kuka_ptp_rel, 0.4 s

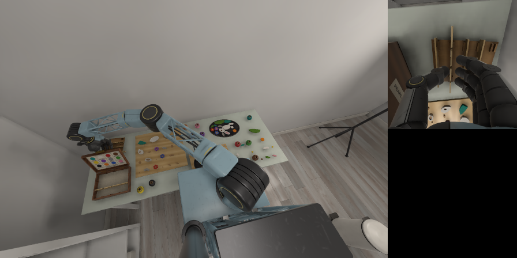R joints -33 94 79 55 -89 79 93, 530 757 80, 4 0 -100, 99 -9 4, 13, tips 0 -19 176, 30 17 178, 0 17 178, -30 17 178. Torso joints 706. Base. Head -12 57. Camera 8 190 983, 53 -11 -84, -20 -98 0

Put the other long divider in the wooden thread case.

PTP_REL {A1 -0.77, A2 2.38, A3 -0.49, A4 -1.81, A5 -1.31, A6 -1.76, A7 -0.60}
GRIP(13.0)
SET_torso({t1 1.0})
